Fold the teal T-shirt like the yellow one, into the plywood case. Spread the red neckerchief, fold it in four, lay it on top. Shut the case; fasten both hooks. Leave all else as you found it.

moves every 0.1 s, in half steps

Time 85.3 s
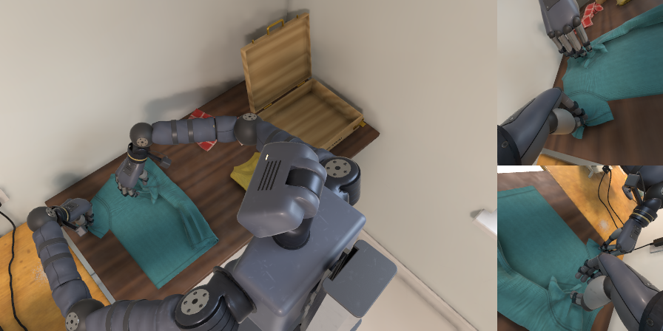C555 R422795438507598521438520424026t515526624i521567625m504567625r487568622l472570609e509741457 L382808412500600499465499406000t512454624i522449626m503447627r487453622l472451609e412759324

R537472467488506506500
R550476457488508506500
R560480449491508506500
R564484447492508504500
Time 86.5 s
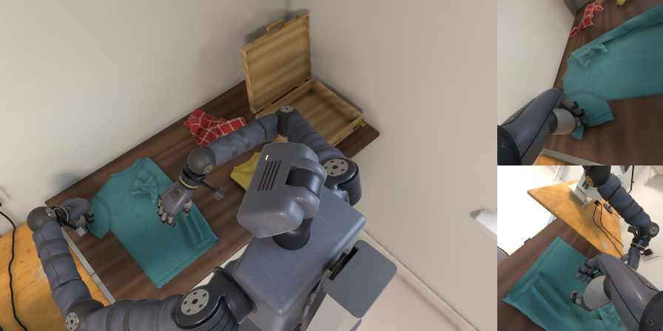C555 R457790407499600502423501436026t515526624i521567625m504567625r487568622l472570609e538749471 L382808412500600499465499406000t512454624i522449626m503447627r487453622l472451609e412759324

R544514465496508499500
R538514470496508499500
R532514476498506499500
R517508485
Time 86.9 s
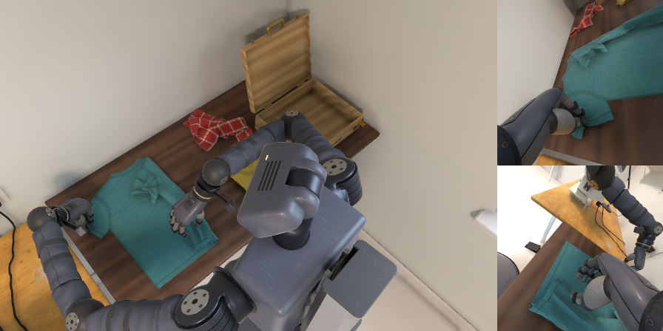C555 R466793400499600500420500440026t515526624i521567625m504567625r487568622l472570609e542753470 L382808412500600499465499406000t512454624i522449626m503447627r487453622l472451609e412759324

R506502495
hold
hold
R500506497501508498500
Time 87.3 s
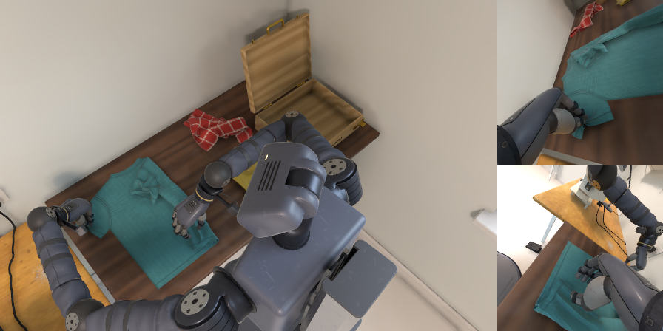C555 R467793400500600500419500441026t515526624i521567625m504567625r487568622l472570609e543754470 L382808412500600499465499406000t512454624i522449626m503447627r487453622l472451609e412759324

R497512493502516497500
R499518492502520497500
R499522492504520498500
R501528491505516496500
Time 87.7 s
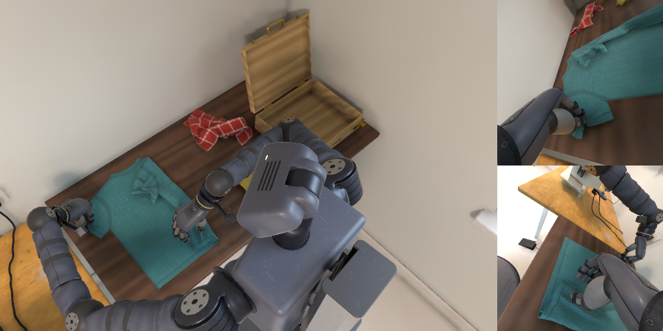C555 R467798398502600502411503454026t515526624i521567625m504567625r487568622l472570609e541758468 L382808412500600499465499406000t512454624i522449626m503447627r487453622l472451609e412759324

R501532491502512497500
R500534493
R501534496
R501532498
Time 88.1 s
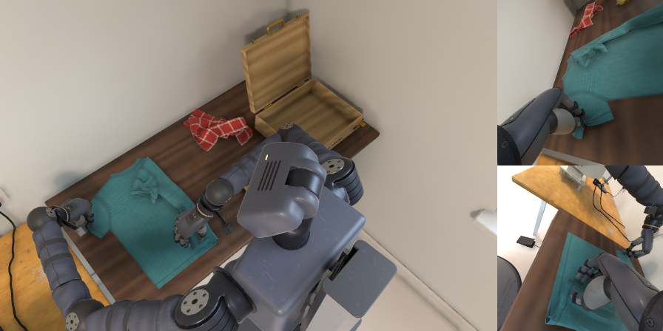C555 R467805396504600503410505457026t515526624i521567625m504567625r487568622l472570609e541762465 L382808412500600499465499406000t512454624i522449626m503447627r487453622l472451609e412759324

R501526498e502504497
R501514498
R500504500
hold
R500500500
Rt500504500i500495500m500496500r500495500l500496500
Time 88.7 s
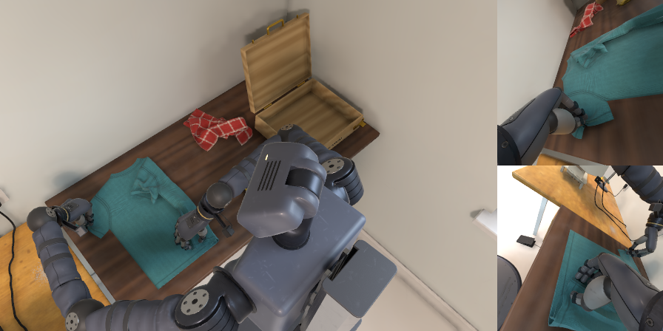C555 R467808396504600503410505457026t515526624i521567625m504567625r487568622l472570609e541763465 L382808412500600499465499406000t512454624i522449626m503447627r487453622l472451609e412759324

R502502501t500505500m500495500r500494500l500495500
R503502502t500505500i500494500m500495500r500494500l501495500
R506502502t500504500i500494500m500495500r500494500l501495500
R506500502t500504500i500494500m500495500r500494500l500495500
